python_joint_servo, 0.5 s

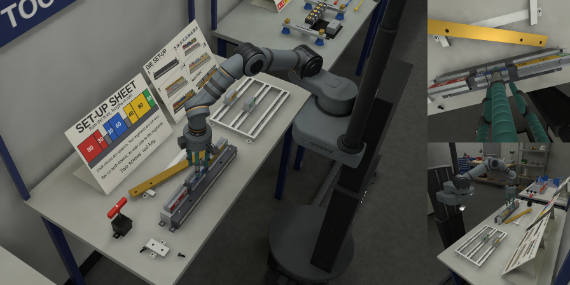R joints 10 -75 59 71 -16 59 20, 414 395 965, 1 1 -100, 49 -87 0, 54. Torso joints 884. Base. Camera -221 1310 2295, 36 -58 -73, -85 -53 0
arm.servo_j([0.179, -1.309, 1.022, 1.237, -0.276, 1.021, 0.345])
arm.gripper.move(0.054)
torso.move(0.884)
base.move(0.000, 0.000, 0.000)

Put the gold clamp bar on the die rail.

arm.servo_j([0.180, -1.115, 1.061, 1.138, -0.248, 1.057, 0.380])
arm.gripper.move(0.073)
